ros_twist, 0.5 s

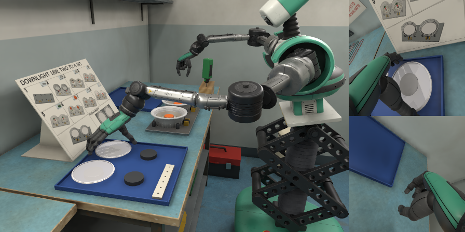R 595 -335 901, 1 -1 -100, 98 -18 1, 18, tips 15 23 124, 15 70 126, 6 44 75, -10 40 66, -21 39 59. L 674 444 803, 0 0 -100, -82 -58 0, 96, tips 14 28 113, 21 -122 114, 4 -122 115, -13 -123 112, -29 -119 90. Base. Camera 279 1169 1229, 22 -91 -36, -97 -24 0

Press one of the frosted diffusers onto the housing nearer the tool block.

right_twist: {linear: {x: 0.000, y: 0.000, z: 0.000}, angular: {x: 0.00, y: 0.00, z: 0.00}}
right_gripper: {position: 0.018}
right_thumb: {thumb_x: 0.000, thumb_y: 0.000, thumb_z: 0.000}
right_index: {index_x: 0.000, index_y: 0.000, index_z: 0.000}
right_middle: {middle_x: 0.000, middle_y: 0.000, middle_z: 0.000}
right_ring: {ring_x: 0.000, ring_y: 0.000, ring_z: 0.000}
right_little: {little_x: 0.000, little_y: 0.000, little_z: 0.000}
left_twist: {linear: {x: 0.000, y: 0.000, z: -0.007}, angular: {x: 0.00, y: 0.00, z: 0.00}}
left_gripper: {position: 0.096}
left_thumb: {thumb_x: 0.001, thumb_y: -0.011, thumb_z: 0.007}
left_index: {index_x: 0.000, index_y: 0.008, index_z: 0.006}
left_middle: {middle_x: 0.000, middle_y: 0.010, middle_z: 0.005}
left_ring: {ring_x: 0.000, ring_y: 0.014, ring_z: 0.008}
left_little: {little_x: 0.002, little_y: 0.009, little_z: 0.007}
cmd_vel: {linear: {x: 0.000, y: 0.000}, angular: {z: 0.000}}
